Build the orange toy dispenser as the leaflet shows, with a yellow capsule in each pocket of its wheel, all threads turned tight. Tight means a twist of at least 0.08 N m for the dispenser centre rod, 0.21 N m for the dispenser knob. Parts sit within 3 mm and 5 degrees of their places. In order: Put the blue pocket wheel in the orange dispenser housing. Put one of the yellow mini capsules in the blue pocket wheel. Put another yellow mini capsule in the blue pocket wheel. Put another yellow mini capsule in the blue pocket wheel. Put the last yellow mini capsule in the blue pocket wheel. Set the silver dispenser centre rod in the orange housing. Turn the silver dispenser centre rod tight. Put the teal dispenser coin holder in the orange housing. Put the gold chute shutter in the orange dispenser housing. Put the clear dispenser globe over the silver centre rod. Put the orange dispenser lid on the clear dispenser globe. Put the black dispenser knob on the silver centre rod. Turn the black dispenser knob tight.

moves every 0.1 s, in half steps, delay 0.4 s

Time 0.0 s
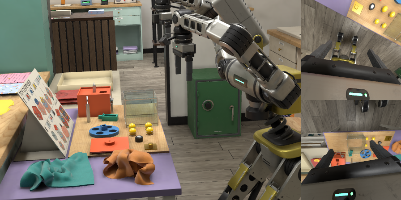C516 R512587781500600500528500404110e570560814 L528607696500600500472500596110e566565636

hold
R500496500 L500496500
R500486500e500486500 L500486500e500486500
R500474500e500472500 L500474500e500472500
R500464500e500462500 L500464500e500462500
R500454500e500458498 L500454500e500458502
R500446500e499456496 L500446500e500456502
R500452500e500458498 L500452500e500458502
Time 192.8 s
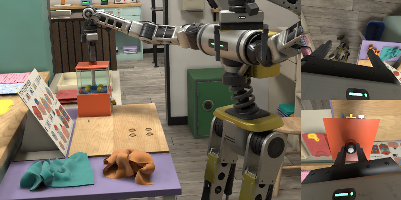C516 R429611811499600500527500404031e497581805 L559568575500600500400500507110e622545589

hold
hold
hold
R500500500500492502500
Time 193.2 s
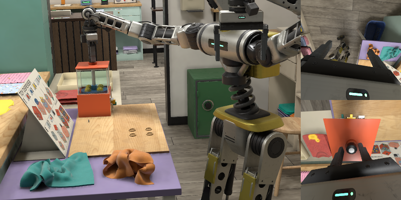C516 R429611811500600500526500403046e496581805 L559568575500600500400500507110e622545589

R500498500500456502500
R500498500500418500500
R500498498500400500500
R500500500500404500500
R500500500500440500500
R500500500500480500460
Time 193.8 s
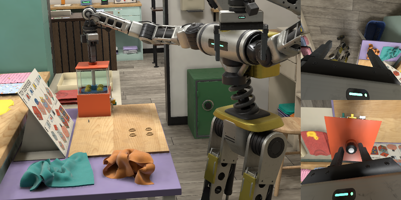C516 R429611811500600500533500405046e497581805 L559568575500600500400500507110e622545589

R500500500502498500460
R500500500500500500460
R500500500500500500490
R500500500500508500490
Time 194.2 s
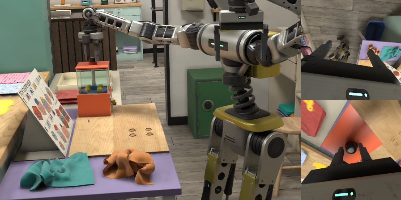C516 R429611811500600500586500449046e497580805 L559568575500600500400500507110e622545589

R500500500500544500490
R500500502500584500500
R500500502500604500500
R500500502500600500500
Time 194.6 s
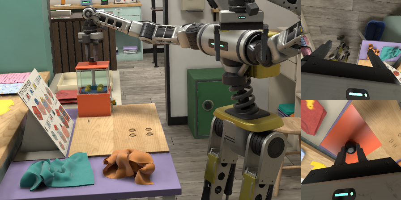C516 R429611811500600500587500450031e497580805 L559568575500600500400500507110e622545589

R500500500500564500500
hold
R498500500
hold
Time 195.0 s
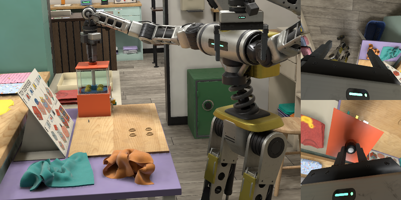C516 R429611811500600500552500415031e496581805 L559568575500600500400500507110e622545589

R498500500500504500515
hold
hold
R500500500
